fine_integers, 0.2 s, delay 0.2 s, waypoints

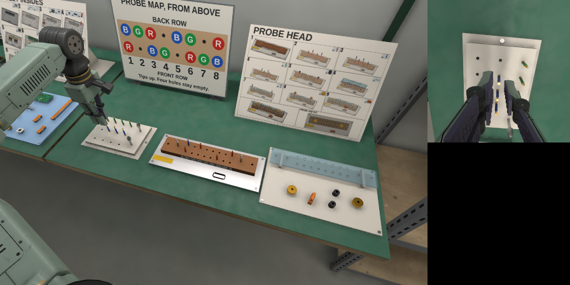R 693 383 82, 0 0 -100, 100 8 0, 15. Base. Camera 280 -122 621, 60 20 -77, 30 -95 -1
69319,38343,8248,21248,23098,-47,1504,0,0,0

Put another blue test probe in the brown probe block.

69400,38552,7248,21163,23185,-36,1502,11,-41,0
